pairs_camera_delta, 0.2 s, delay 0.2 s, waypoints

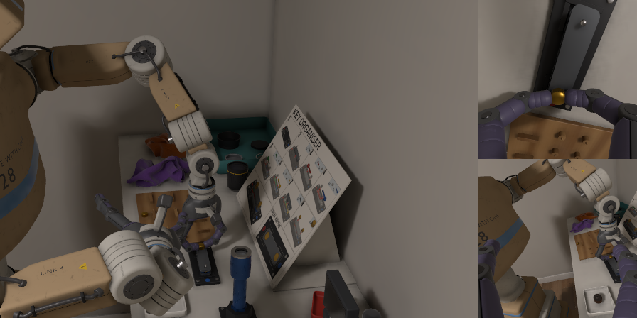R -163 86 1137, -24 -37 90, 91 23 34, 126, tips 0 -74 146, 0 74 147. L -86 209 1545, -3 89 45, -87 19 -45, 10, tips 0 15 129, 0 -12 130. Base. Camera 1716, 3 -90 -44

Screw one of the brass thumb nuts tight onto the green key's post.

R: position x=+0 y=+0 z=+0 rotation rx=-0.1 ry=+0.0 rz=+0.0 | L: position x=+0 y=+0 z=+1 rotation rx=+0.1 ry=-7.8 rz=-3.8 grip=+1 thumb thumb_x=+0 thumb_y=+1 thumb_z=+0 index index_x=+0 index_y=-1 index_z=+0 | base forward=+0 left=+0 turn_left=+0.0
